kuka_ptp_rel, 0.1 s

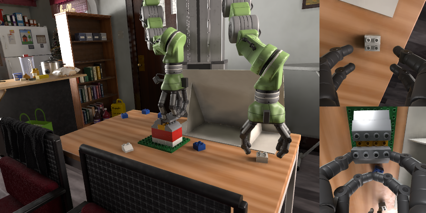R joints -34 3 34 56 143 113 10, 453 53 119, 0 -1 -100, -97 22 -1, 56, tips 19 -38 146, 18 34 146, -18 5 139, -18 -5 139. L joints 18 14 24 39 29 -99 -75, 502 345 51, -9 -1 -100, -4 100 0, 67, tips 19 42 146, 18 -41 147, -18 -41 146, -18 41 146. Torso joints 827. Base. Camera 1180 341 358, -87 -42 -25, -42 91 -6

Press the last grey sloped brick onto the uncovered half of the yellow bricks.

R: PTP_REL {A1 0.09, A2 -0.33, A3 -0.01, A4 0.25, A5 0.04, A6 -0.08, A7 0.21}
R: GRIP(41.5)
L: GRIP(67.7)
